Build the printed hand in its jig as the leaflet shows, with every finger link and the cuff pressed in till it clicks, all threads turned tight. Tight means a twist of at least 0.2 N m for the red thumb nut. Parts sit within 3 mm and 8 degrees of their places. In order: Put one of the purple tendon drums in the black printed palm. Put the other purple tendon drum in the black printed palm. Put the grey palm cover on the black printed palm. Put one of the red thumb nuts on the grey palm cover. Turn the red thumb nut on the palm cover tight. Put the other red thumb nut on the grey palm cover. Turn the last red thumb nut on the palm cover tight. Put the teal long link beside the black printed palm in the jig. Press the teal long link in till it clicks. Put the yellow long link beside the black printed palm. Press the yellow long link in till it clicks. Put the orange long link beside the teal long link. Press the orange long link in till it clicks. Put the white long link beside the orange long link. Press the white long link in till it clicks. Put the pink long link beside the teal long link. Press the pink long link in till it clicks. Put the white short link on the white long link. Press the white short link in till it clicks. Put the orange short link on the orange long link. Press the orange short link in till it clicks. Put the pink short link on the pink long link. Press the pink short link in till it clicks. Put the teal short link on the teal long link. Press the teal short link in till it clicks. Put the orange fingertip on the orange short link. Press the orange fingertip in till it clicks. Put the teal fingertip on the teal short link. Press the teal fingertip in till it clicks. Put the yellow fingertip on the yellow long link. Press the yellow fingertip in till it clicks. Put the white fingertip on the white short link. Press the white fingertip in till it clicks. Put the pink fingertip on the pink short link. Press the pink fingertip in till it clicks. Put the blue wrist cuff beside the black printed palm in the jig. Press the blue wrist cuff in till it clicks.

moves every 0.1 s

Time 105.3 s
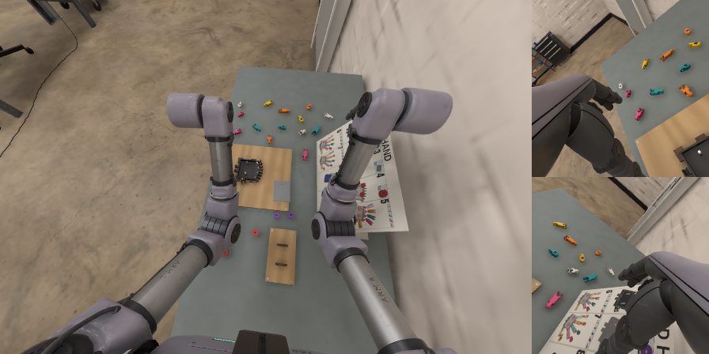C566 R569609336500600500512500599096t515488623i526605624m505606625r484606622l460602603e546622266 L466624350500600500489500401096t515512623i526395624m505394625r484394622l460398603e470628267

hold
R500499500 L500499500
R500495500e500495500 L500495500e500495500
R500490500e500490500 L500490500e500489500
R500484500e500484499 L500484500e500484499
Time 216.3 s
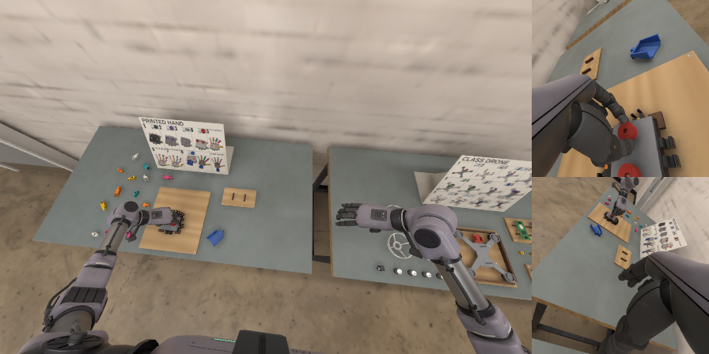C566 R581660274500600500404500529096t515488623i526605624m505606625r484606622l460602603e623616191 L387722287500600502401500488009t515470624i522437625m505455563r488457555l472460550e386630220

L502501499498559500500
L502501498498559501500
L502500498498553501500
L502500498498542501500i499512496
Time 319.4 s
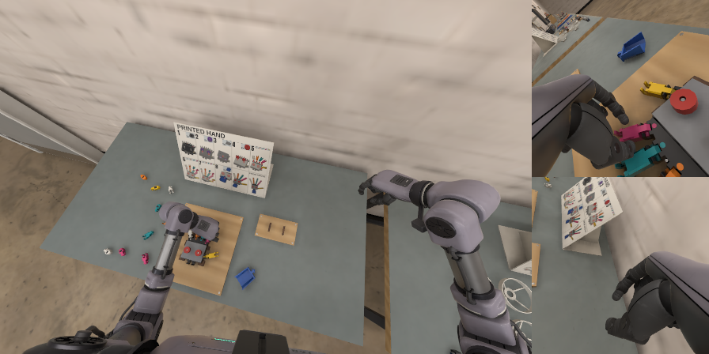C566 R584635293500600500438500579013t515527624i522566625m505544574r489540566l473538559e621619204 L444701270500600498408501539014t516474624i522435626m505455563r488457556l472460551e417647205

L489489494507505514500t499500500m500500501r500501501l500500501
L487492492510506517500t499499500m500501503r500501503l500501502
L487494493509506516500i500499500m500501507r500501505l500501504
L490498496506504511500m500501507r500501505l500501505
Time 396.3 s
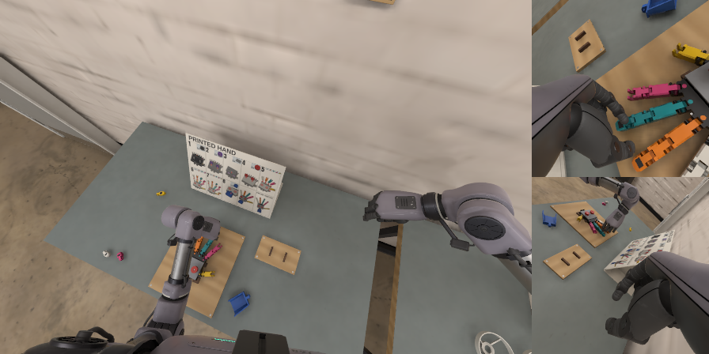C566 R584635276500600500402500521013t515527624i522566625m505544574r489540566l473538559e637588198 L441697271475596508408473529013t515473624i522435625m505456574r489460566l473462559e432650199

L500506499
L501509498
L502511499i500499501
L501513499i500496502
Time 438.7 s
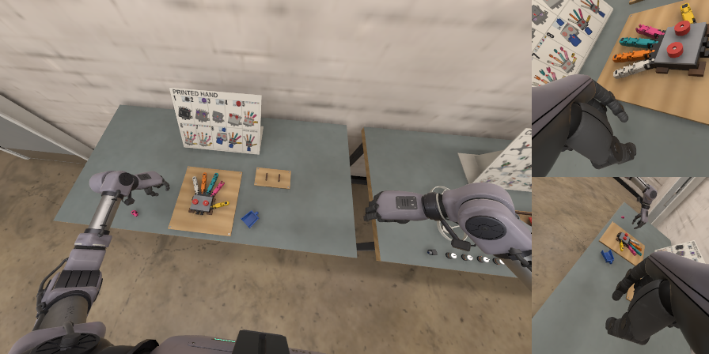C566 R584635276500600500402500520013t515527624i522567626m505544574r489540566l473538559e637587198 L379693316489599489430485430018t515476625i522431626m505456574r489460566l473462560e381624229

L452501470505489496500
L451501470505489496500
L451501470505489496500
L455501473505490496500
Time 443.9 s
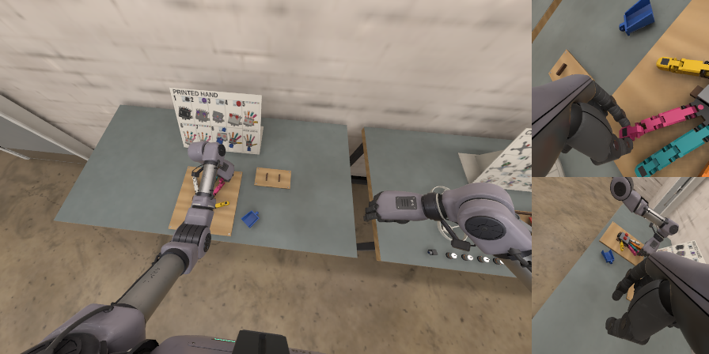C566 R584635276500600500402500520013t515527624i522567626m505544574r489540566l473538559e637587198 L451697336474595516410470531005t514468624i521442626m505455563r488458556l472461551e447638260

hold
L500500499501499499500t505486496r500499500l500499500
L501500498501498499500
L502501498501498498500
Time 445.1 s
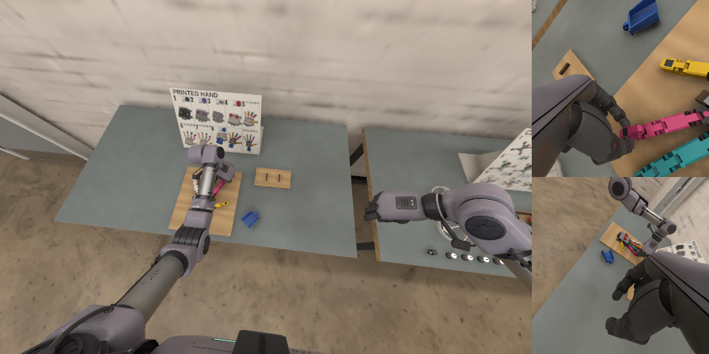C566 R584635276500600500402500520013t515527624i522567626m505544574r489540566l473538559e637587198 L452699335477596515407474527005t515469624i521442626m505455563r488457556l472460551e446639259

L497503502491500487500
L496504503490500485500
L496505503491500486500
L497505502493500489500
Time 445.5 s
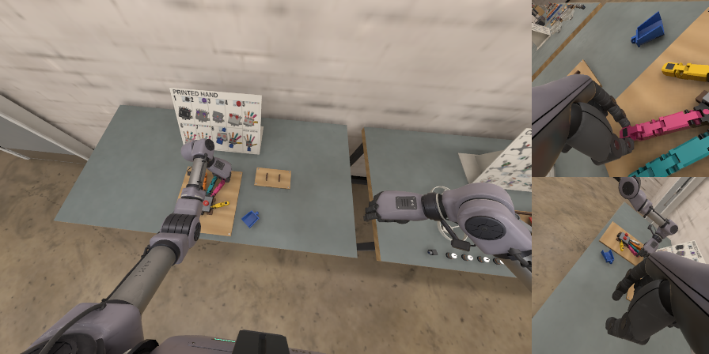C566 R584635276500600500402500520013t515527624i522567626m505544574r489540566l473538559e637587198 L451701336496600503405496530006t515469624i521442626m505455563r488457556l472460551e439632269

L498504501496500494500
L500503500
hold
hold
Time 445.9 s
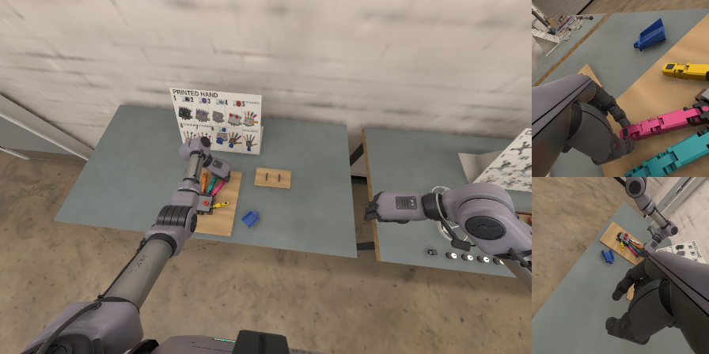C566 R584635276500600500402500520013t515527624i522567626m505544574r489540566l473538559e637587198 L451702336501600499405502530006t515469624i521442626m505455563r488457556l472460551e438629273

hold
Lt501492498i499507497
Lt499500500i500501500
Lt500501500i500499500
hold
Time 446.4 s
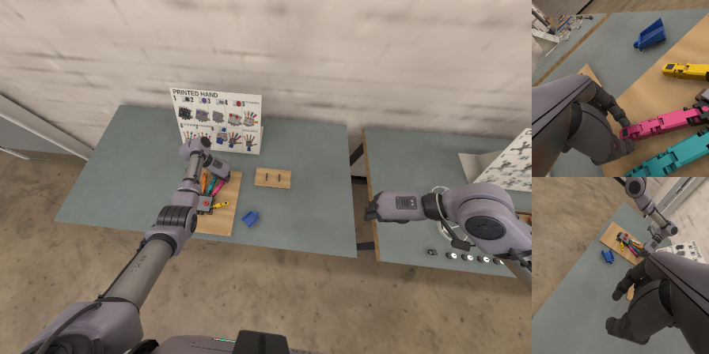C566 R584635276500600500402500520013t515527624i522567626m505544574r489540566l473538559e637587198 L451702336501600499405502530008t514470624i521441626m505455563r488457556l472460551e438629272

Lt501501500i500499500
Lt501501500
Lt501505500i501495500m500500501
Li501494500m500501505r500502504l500501504
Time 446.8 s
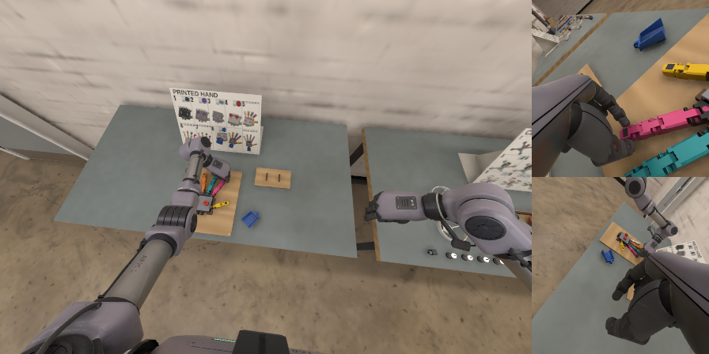C566 R584635276500600500402500520013t515527624i522567626m505544574r489540566l473538559e637587198 L451702336501600499405502530010t515472624i522439626m505455563r488457556l472460551e438629272

Lt500503500m500502507r500503506l501503505
Lt499500500m500502508r500503507l501502506
L499497500t499498500m500500506r500501506l500501504
L499492500m500499504r500500504l500500503
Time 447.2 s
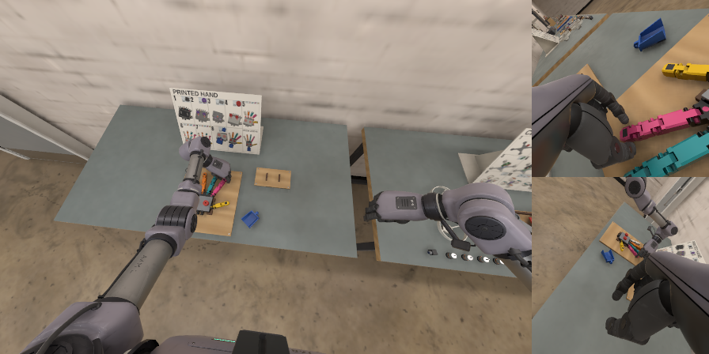C566 R584635276500600500402500520013t515527624i522567626m505544574r489540566l473538559e637587198 L451702336501600499405502530014t515475624i522434626m505457571r489460563l473462557e438629272

L496489500502502506500l500500502
L492490498505504515500m500500502r500500501
L491492497507505519500m500500501l500500501
L491495497506505517500
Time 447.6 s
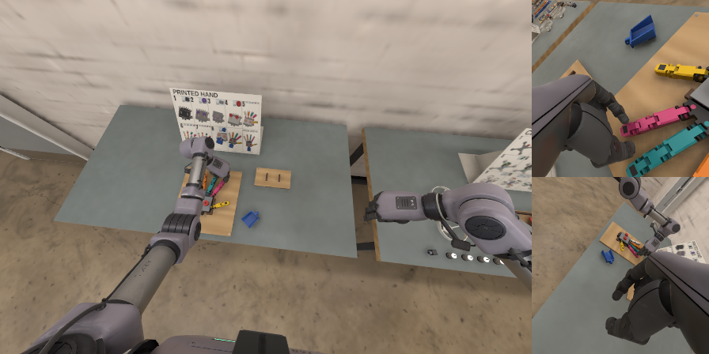C566 R584635276500600500402500520013t515527624i522567626m505544574r489540566l473538559e637587198 L447698336485599506407484534014t515474624i522434626m505457574r489460566l473462559e441634266

L493498499504503512500
L496502500
L500506500501501502500
L502509499
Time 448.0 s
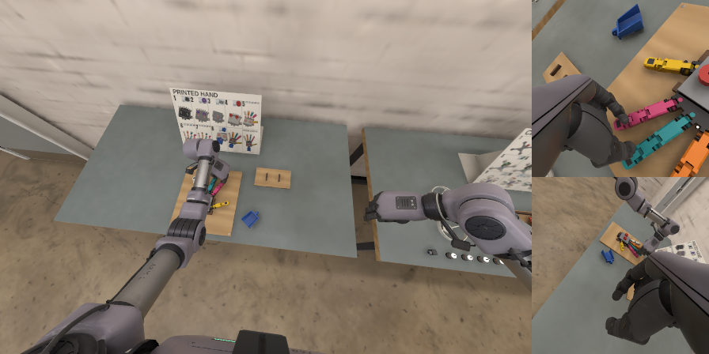C566 R584635276500600500402500520013t515527624i522567626m505544574r489540566l473538559e637587198 L445698335475596510411473536013t515474624i522435626m505456574r489460566l473462559e444636264

L502510499
L502513498
L500514498i500494502
L499514498i501490503
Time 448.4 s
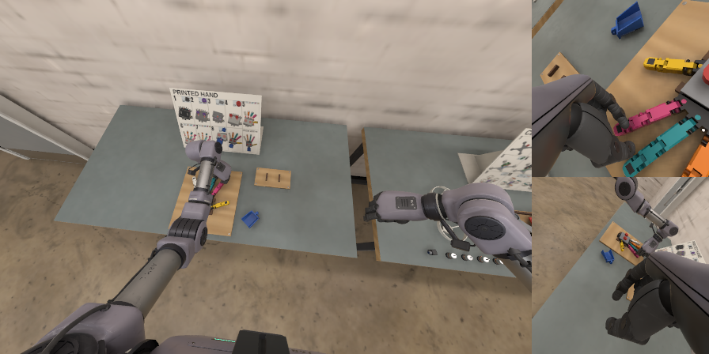C566 R584635276500600500402500520013t515527624i522567626m505544574r489540566l473538559e637587198 L447700335475596510411473536009t515474624i521444622m505456574r489460566l473462559e445636264

L498513499i501486504
Li501482505
L496511500i502479506
Li502477507
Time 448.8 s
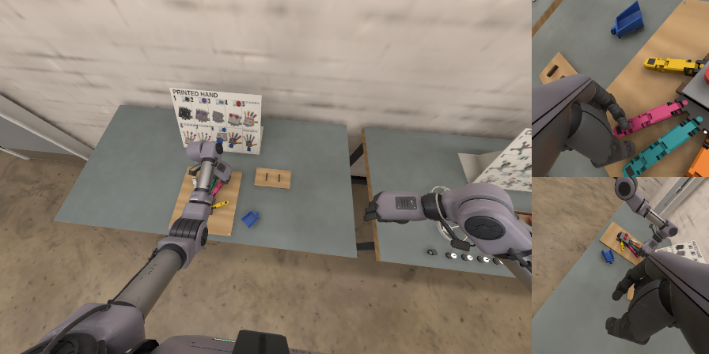C566 R584635276500600500402500520013t515527624i522567626m505544574r489540566l473538559e637587198 L447700335475596510411473536008t515473625i521445621m505456574r489460566l473462559e445636264

Li502475507
L496504500i502473507
L494492501i502471507
L495486501500497500500i502472505
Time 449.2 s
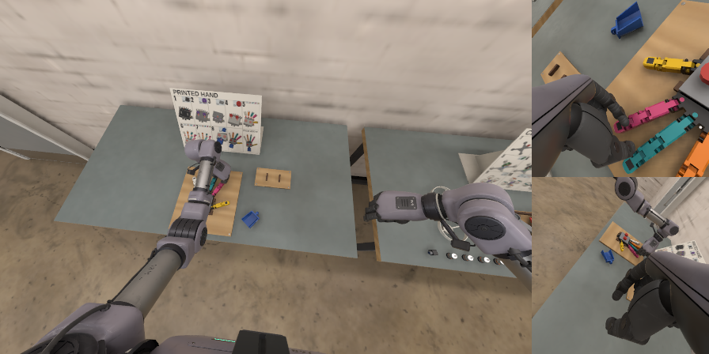C566 R584635276500600500402500520013t515527624i522567626m505544574r489540566l473538559e637587198 L445698335474596510411472536014t515473624i522433627m505456574r489460566l473462559e444636264

L498487499500492499500i502480501
L496488497500483498500t500501500i500502499
L492488495500472498500t500504500i499511498
L491491493500462497500t500508500i499510498
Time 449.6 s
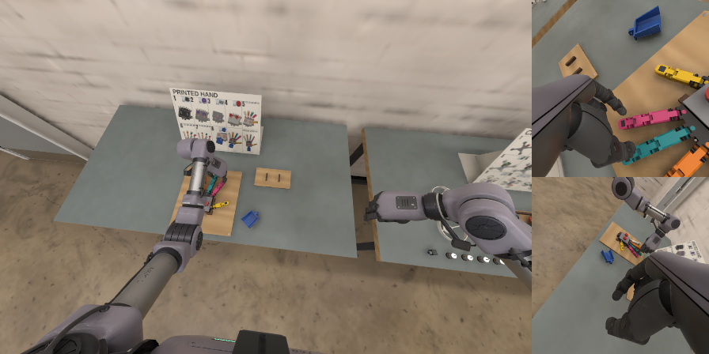C566 R584635276500600500402500520013t515527624i522567626m505544574r489540566l473538559e637587198 L444692334474597504404474513021t515474624i523420627m505456574r489460566l473462559e440639260

L490495492500456496500t500510500i500502498
L489498492501454495500t500511500i500495499
L489498492502454495500t500512500i501491500
L489499490502452496500t500512500i501490500
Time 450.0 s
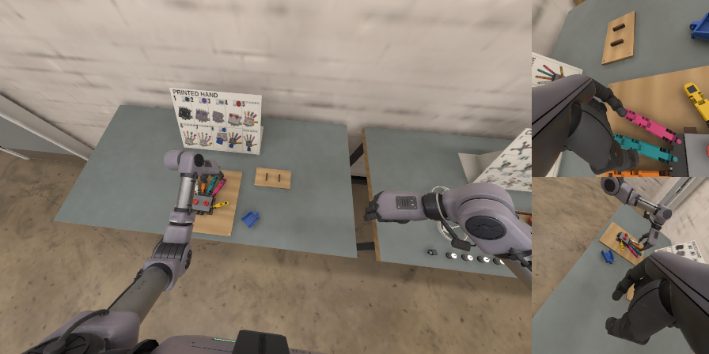C566 R584635276500600500402500520013t515527624i522567626m505544574r489540566l473538559e637587198 L440691331481598492411479459031t515485625i523421626m505456574r489460566l473462559e431645246

L489499490503453497500t500508500
L489499490504452497500
L489498490504452498500
L490499490504454499500
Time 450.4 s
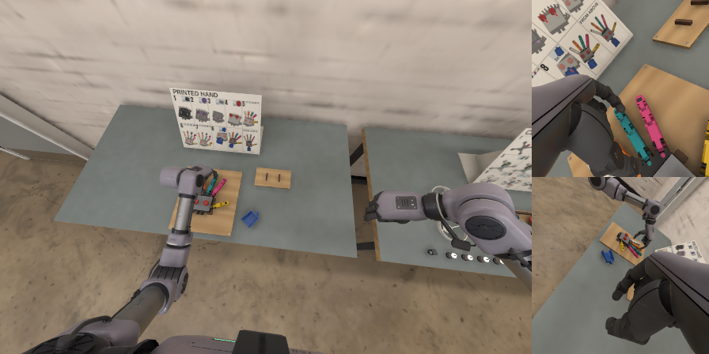C566 R584635276500600500402500520013t515527624i522567626m505544574r489540566l473538559e637587198 L435690326495599487466486407045t515495625i524413626m505456574r489460566l473462559e431649231

L490499490504453499500
L490499489504452500500
L490499490504453502500
L491499490504453503500
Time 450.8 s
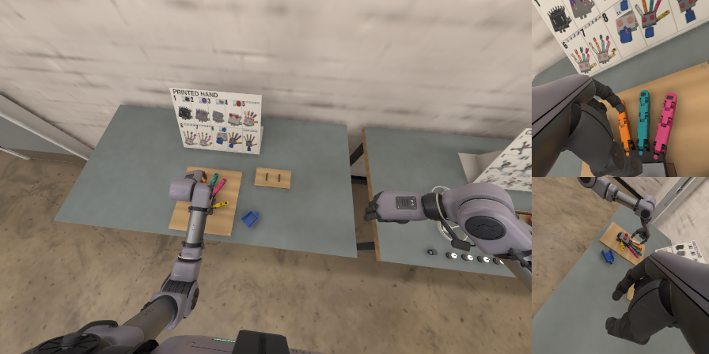C566 R584635276500600500402500520013t515527624i522567626m505544574r489540566l473538559e637587198 L431689322503600493532492406045t515495625i524413626m505456574r489460566l473462559e440651222

L491499489503453503500
L491499490502455503500
L493499492502461504500
L495500494501470504500
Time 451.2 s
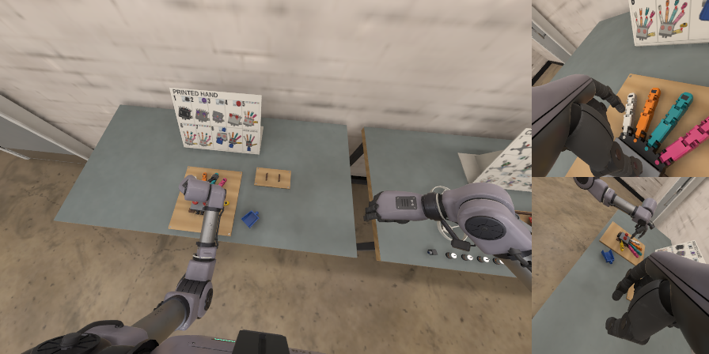C566 R584635276500600500402500520013t515527624i522567626m505544574r489540566l473538559e637587198 L427688318502600500582498443045t515495625i524413626m505456574r489460566l473462559e450651223

L497500496500479502500
L498500498499489501500
hold
hold
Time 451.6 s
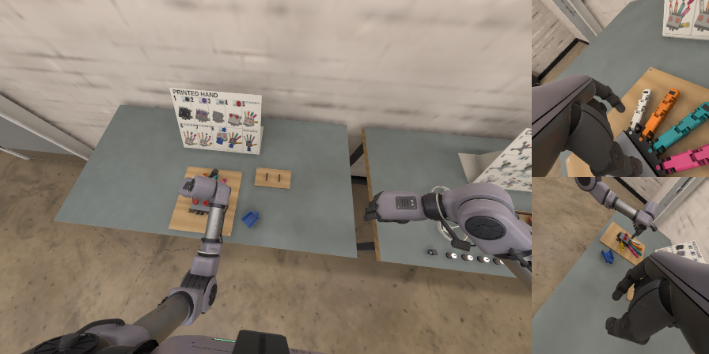C566 R584635276500600500402500520013t515527624i522567626m505544574r489540566l473538559e637587198 L426688317500600500592500460045t515495625i524413626m505456574r489460566l473462559e452650226

hold
hold
B498498498
B491491490
B480481478
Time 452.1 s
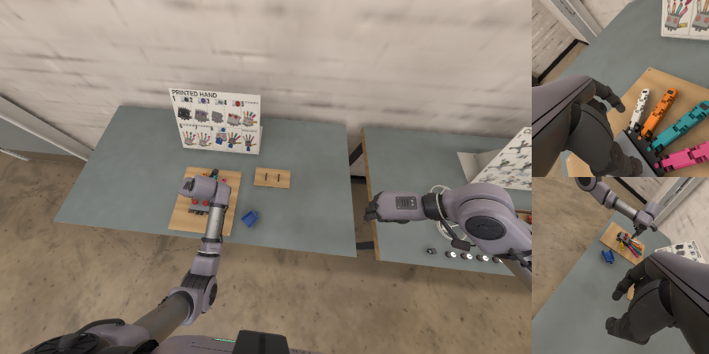C566 R584635276500600500402500520013t515527624i522567626m505544574r489540566l473538559e637587198 L426688318500600500592500460045t515495625i524413626m505456574r489460566l473462559e452650226

B469471467
B461465459
B455461453
B453460451
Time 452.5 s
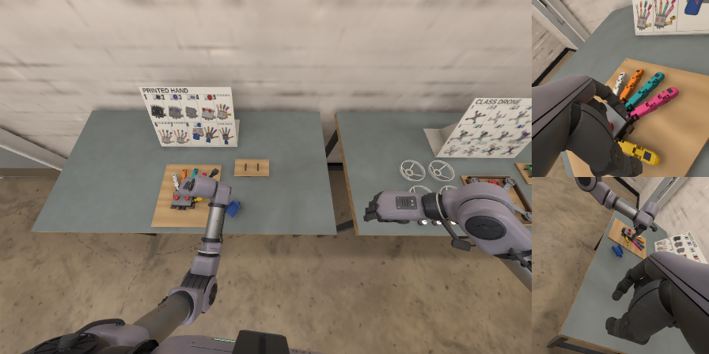C566 R584635276500600500402500520013t515527624i522567626m505544574r489540566l473538559e637587198 L426688317500600500592500460045t515495625i524413626m505456574r489460566l473462559e452650226

B454461453
B459465458
B467471466
B477479475
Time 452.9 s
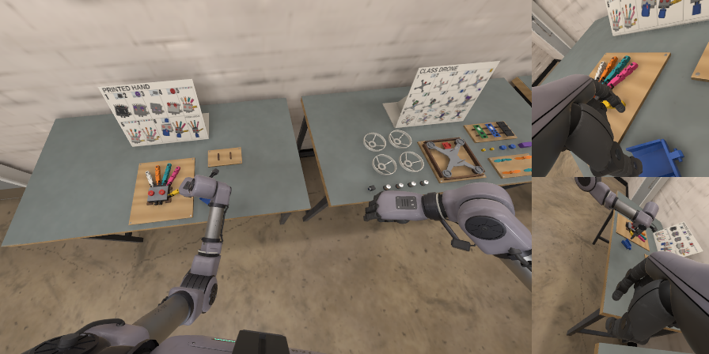C566 R585635276500600500402500520013t515527624i522567626m505544574r489540566l473538559e637587198 L426689317500600500592500460045t515495625i524413626m505456574r489460566l473462559e452650226

B489489487
hold
hold
hold
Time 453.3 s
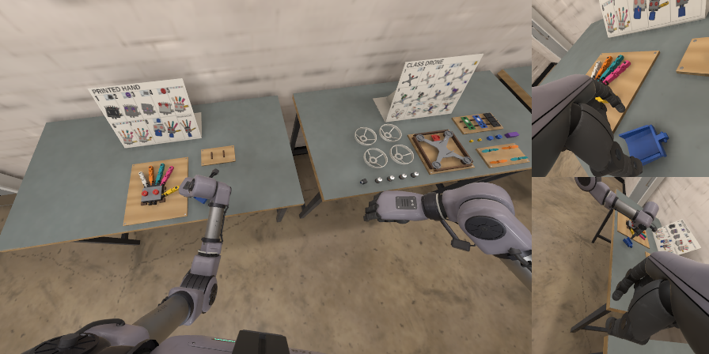C566 R584635276500600500402500520013t515527624i522567626m505544574r489540566l473538559e637587198 L426688317500600500592500460045t515495625i524413626m505456574r489460566l473462559e452650226

hold
hold
hold
L500506500
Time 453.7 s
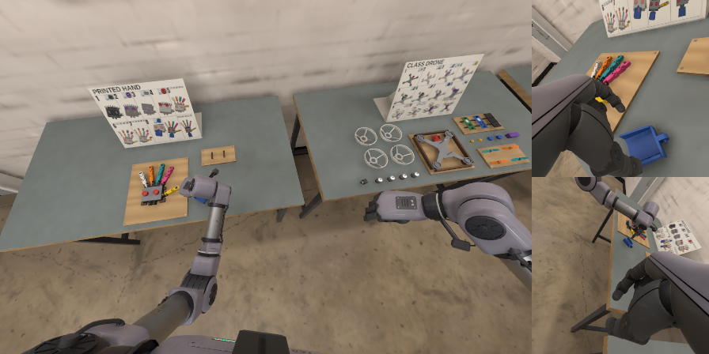C566 R584635276500600500402500520013t515527624i522567626m505544574r489540566l473538559e637587198 L426688317500600500592500460045t515495625i524413626m505456574r489460566l473462559e452650226

L501514499
L501523499
L501529499500499500500
L500527499
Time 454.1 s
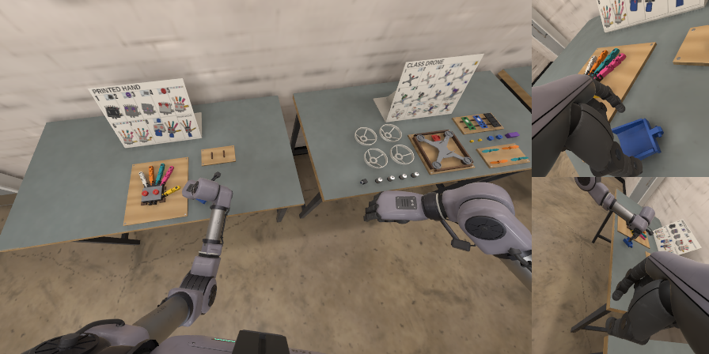C566 R584635276500600500402500520013t515527624i522567626m505544574r489540566l473538559e637587198 L426697317500600499592500460045t515495625i524413626m505456574r489460566l473462559e452651225

L500522499t501499500i500502500
L500513499t500496500i499505500
L500508500
Li500505500
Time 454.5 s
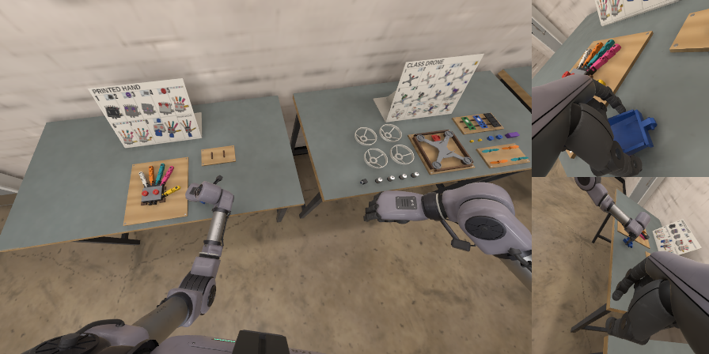C566 R584635276500600500402500520013t515527624i522567626m505544574r489540566l473538559e637587198 L426704317500600500592500461041t515492625i524417626m505456574r489460566l473462559e451651225

Lt500497500i499505500
Li499505500
Lt500498500i499505500
Lt500497500i499505500
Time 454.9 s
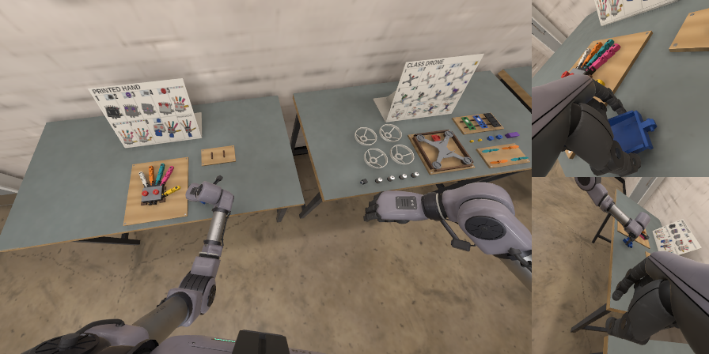C566 R584635276500600500402500520013t515527624i522567626m505544574r489540566l473538559e637587198 L426704317500600500592500461035t515490625i523423626m505456574r489460566l473462559e451651225

Lt500497500i500501500
Li500503500
Lt501495500i500505499m500500497r500500497l500500498
Lt501496500
L500498500t501494500i500507499m500500497r500500497l500500497
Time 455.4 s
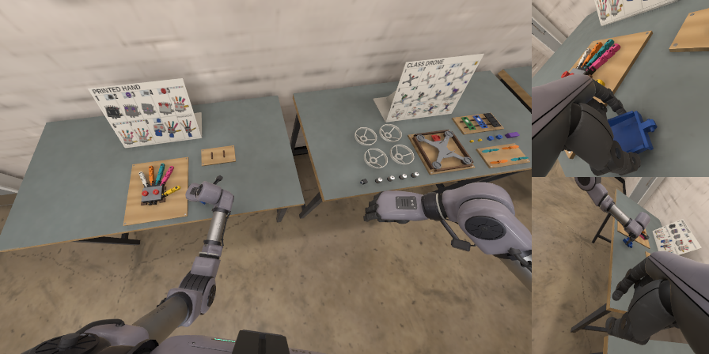C566 R584635276500600500402500520013t515527624i522567626m505544574r489540566l473538559e637587198 L426704317500600500592500461034t515489625i523424625m505456572r489460563l473462558e451651225

L500490499m500500497r500500497
L497481499500499500500m500500497l500500498
L488474497500496498500m500500497r500499498l500500498
L477473494499493497500
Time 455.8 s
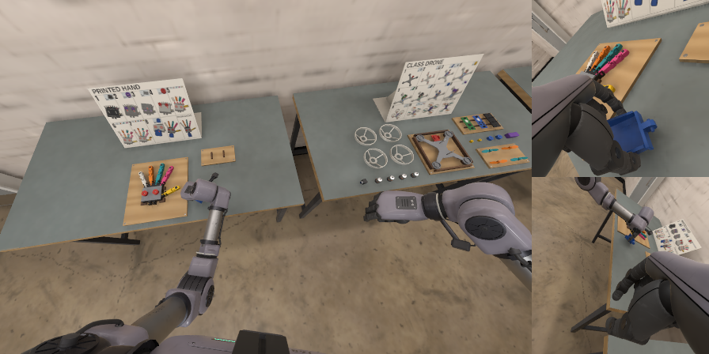C566 R585635276500600500402500520013t515527624i522567626m505544574r489540566l473538559e637587198 L423695316502600500593498464034t515489625i523424625m505456568r489459560l473462555e450651225

L463481489497489495500m500500498r500499498l500499498
L453491485497485494500
L447497483497484493500
L445499483497483492500
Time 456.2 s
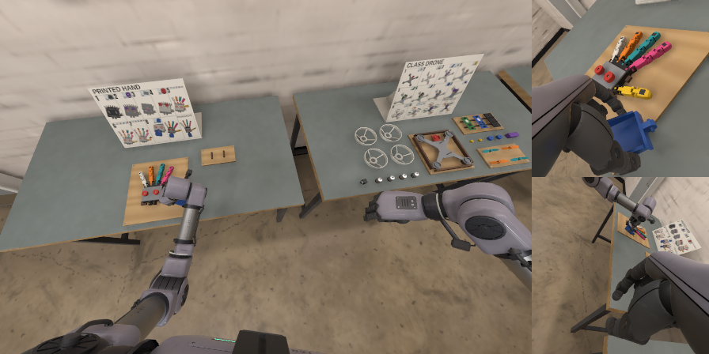C566 R584635276500600500402500520013t515527624i522567626m505544574r489540566l473538559e637587198 L404692309512599497598488485034t515489625i523424625m505456567r488459559l473461554e431650225

L446499483497483492500
L446498483498483492500
L446499482499483492500
L445500482499483492500
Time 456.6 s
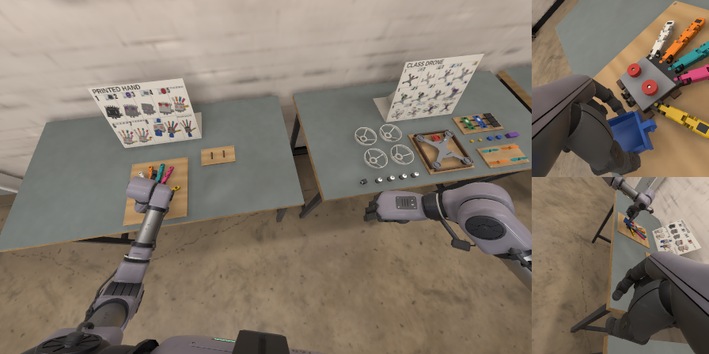C566 R584635276500600500402500520013t515527624i522567626m505544574r489540566l473538559e637587198 L381692302524597500597476510034t515489625i523424625m505456567r488459559l473461554e403642222

L453503485499486493500
L462508488500488494500
L476512491500492496500
L489512496
